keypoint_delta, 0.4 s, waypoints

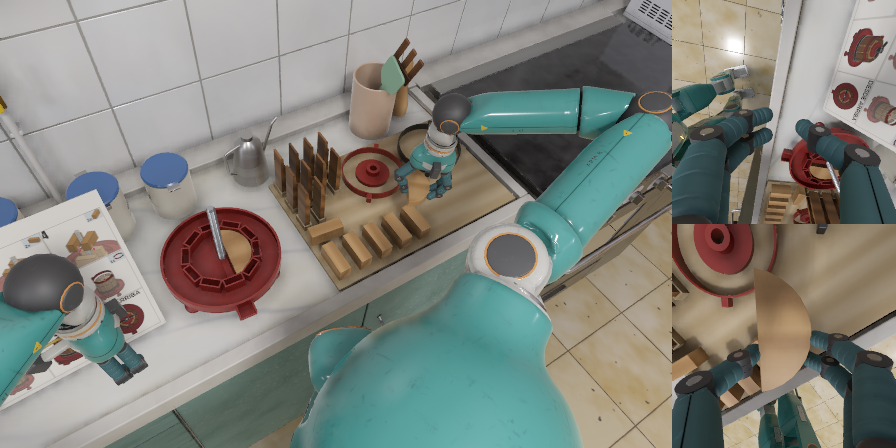R 230 806 683, -5 99 9, 100 5 -2, 41, tips 0 -30 145, 12 31 147, -12 25 146. L -268 702 261, 4 100 8, -64 -4 77, 22, tips 0 20 145, 12 -19 147, -12 -19 146. Base. Camera 924, 5 81 58, 100 -6 0

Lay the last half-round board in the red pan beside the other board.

R409454475525501510483499467t500526491i500474493m500483495 L500500500497500503502500496t500500500i500500500m500500500
